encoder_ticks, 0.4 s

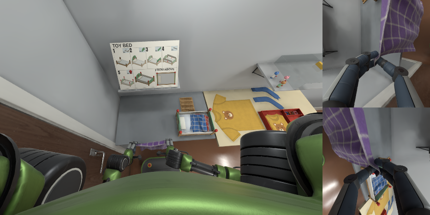R joints -69 -34 123 -8 -83 70, 263 -63 243, 76 2 -64, 64 -4 76, 0, tips 0 -5 146, 12 4 147, -12 5 147. L joints -12 -51 128 6 -67 1, 257 166 243, 74 -20 -64, -64 3 -76, 0, tips 0 4 146, 12 -4 147, -12 -5 146. Torso joints 836. Base. Camera 94 -4 1063, 47 -3 -88, -6 -100 0
1264,1658,3446,1953,1105,2844,0,0,-5,146,12,4,147,-12,5,147,1911,1469,3504,2117,1289,2056,0,0,4,146,12,-4,147,-12,-5,146,836,0,0,2048

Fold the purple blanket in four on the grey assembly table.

1465,1715,3407,1978,1113,2639,0,0,12,137,12,-9,141,-12,-10,141,1986,1585,3463,2127,1204,1986,0,0,-13,137,12,11,140,-12,8,141,836,0,0,2048
